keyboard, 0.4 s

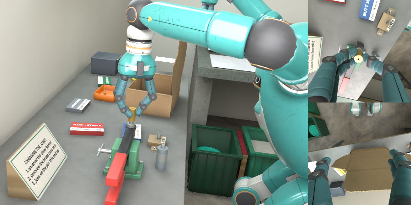R 199 201 1286, 0 100 0, -23 0 -97, 126, tips 0 -75 146, 12 74 147, -12 74 147. L -16 344 841, 0 100 0, 98 0 22, 7, tips 0 13 145, 12 -12 146, -12 -11 146. Base. Camera 480, 4 35 93, 99 -10 0

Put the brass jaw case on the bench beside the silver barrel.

L> a1 w1 q48 x7
